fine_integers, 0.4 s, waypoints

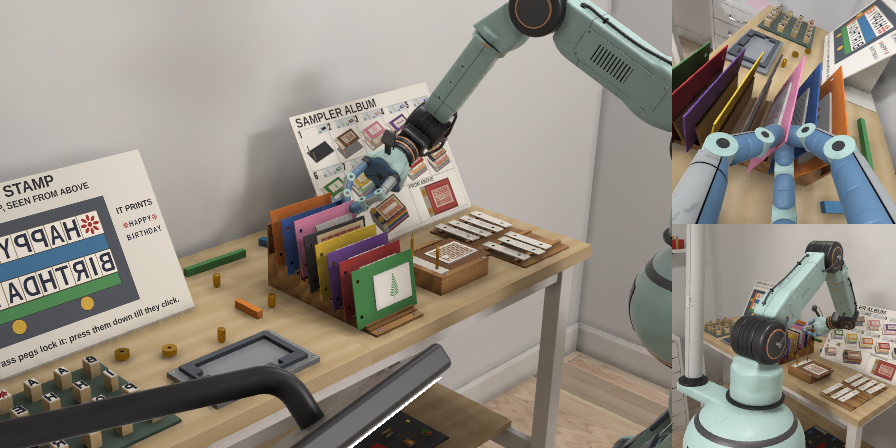R 555 217 148, 12 90 -42, 96 -20 -17, 0, tips 0 -9 146, 5 3 145, -5 3 145. Base. Camera -405 1675 821, 52 -77 -38, -82 -57 1
55465,21721,14760,-17327,-12547,-9366,0,0,-856,14568,492,321,14540,-487,306,14506,0,0,0

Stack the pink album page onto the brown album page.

54607,14292,19309,-17398,-12606,-9308,3621,0,1816,12679,-2665,-1545,11465,2585,-1454,11524,-8,116,-6
